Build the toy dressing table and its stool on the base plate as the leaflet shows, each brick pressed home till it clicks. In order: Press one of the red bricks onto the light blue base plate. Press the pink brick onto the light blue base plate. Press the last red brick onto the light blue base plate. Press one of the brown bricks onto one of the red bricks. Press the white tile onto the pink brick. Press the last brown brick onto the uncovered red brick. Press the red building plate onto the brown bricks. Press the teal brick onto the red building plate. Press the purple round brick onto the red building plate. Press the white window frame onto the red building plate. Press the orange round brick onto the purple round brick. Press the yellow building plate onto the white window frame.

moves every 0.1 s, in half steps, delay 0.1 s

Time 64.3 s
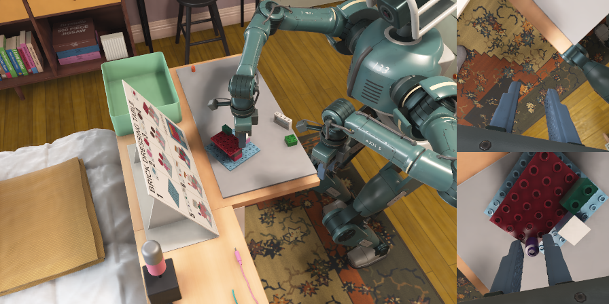C549 R503739471499600501498499600024e526678542 L559730430500600500567500574030e614678380

R497452510
R493436521500502500500 L501500503
R483430543500508500500 L497500514
R473434565500514500500 L492502527
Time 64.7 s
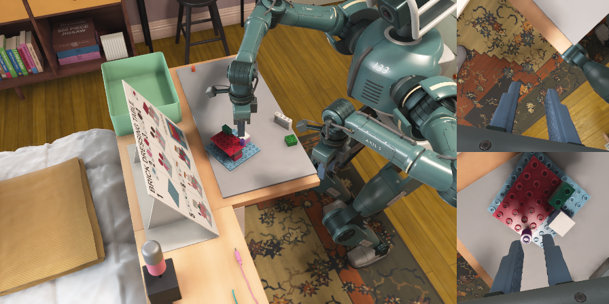C549 R501727476499600501500499600024e526672547 L559730432500600500567500574030e613678381

R465450584501520498500 L486504547
R464468594501524498503 L481508567
R461486600500526500500e501488581 L476512585e423470540
R460498601500528500500 L471512598e412468552
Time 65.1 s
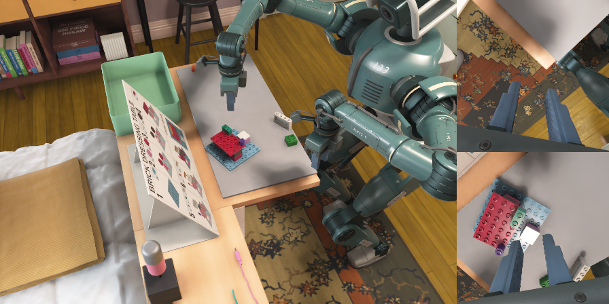C549 R493719496499600501517500598027e526668563 L555732445500600500567500574030e601673386

R459506599500530500500 L471512603e409472562
R459514599500530500500 L471516603e412480568
R461518600500530500500 L469516602e416486575
R461522600500530500500 L468516603e421490582
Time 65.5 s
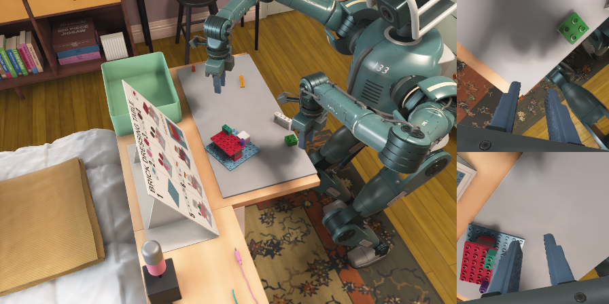C549 R485721518499600500539500592027e527670580 L548735467500600500567500574030e581668402

R461526595500530500503 L471516603e429496584
R462528593501528498500 L472516601e437502586
R461530595501530498500 L473516595e446504585
R461532595500530500500 L475516587e455510578
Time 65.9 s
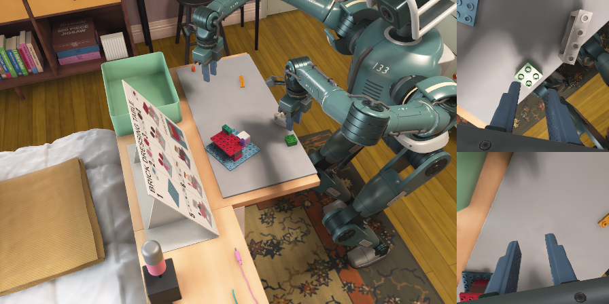C549 R476727538500600500558500581030e529674591 L542739489500600500567500574030e567668421

R463536596502528501500 L479514571e466508566
R463538592502528501500 L484512553
R462538593500528500500 L490510535
R463538592500526500500 L493506521
